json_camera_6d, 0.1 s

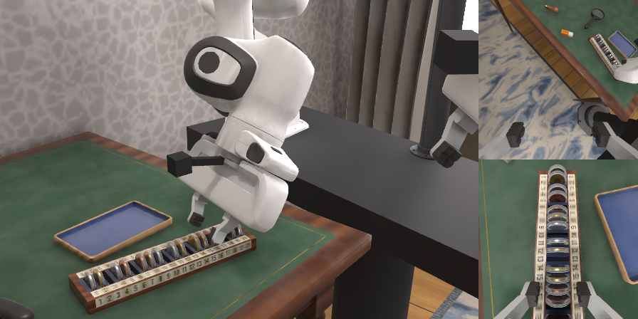R -46 95 785, -45 89 3, -58 -31 75, 43. L 189 16 437, -59 73 34, -12 -50 86, 80. Camera 435, 0 -92 -38
{"right": {"position": [-0.046, 0.095, 0.785], "rotation": [-0.680, -0.324, -0.658, -0.579, -0.313, 0.753], "gripper": 0.043}, "left": {"position": [0.189, 0.016, 0.437], "rotation": [-0.799, -0.464, -0.384, -0.124, -0.497, 0.859], "gripper": 0.080}}

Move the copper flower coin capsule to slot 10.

{"right": {"position": [-0.046, 0.103, 0.789], "rotation": [-0.676, -0.323, -0.663, -0.586, -0.309, 0.749], "gripper": 0.043}, "left": {"position": [0.189, 0.016, 0.437], "rotation": [-0.799, -0.464, -0.384, -0.124, -0.497, 0.859], "gripper": 0.080}}
